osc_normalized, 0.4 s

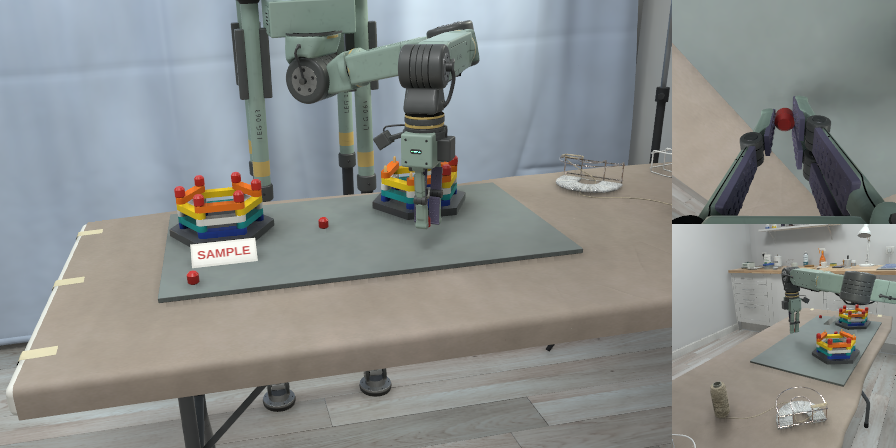R 805 83 73, 1 0 -100, -81 59 -1, 16. Base. Camera 1828 -242 470, -92 16 -36, 18 98 -4

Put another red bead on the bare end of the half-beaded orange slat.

[-0.535, 0.082, 0.259, 0.000, 0.000, 0.000, 1.00, 0.000, 0.000, 0.000]
